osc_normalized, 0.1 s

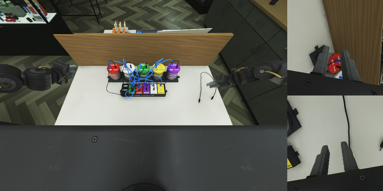R 499 -487 116, 27 35 -89, -23 -88 -42, 24. L 516 420 269, 81 -1 -59, 54 -42 73, 25. Base. Head 0 63. Camera 113 0 707, 46 0 -89, 0 -100 0

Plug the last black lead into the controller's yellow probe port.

[-0.035, -0.090, -0.053, -0.051, 0.159, -0.106, 0.56, 0.000, 0.000, 0.000, 0.000, 0.000, 0.000, 0.55, 0.000, 0.000, 0.000, 0.000, 0.000]
